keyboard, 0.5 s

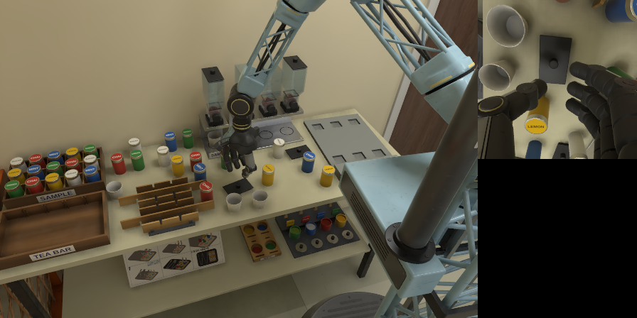R 18 872 938, 1 100 0, -53 0 85, 28, tips 0 -27 176, 30 25 178, 0 24 178, -30 25 178. Base. Camera 962, 1 66 75, 100 -1 0

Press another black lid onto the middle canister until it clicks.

> a7 f12 s8 e2 x1
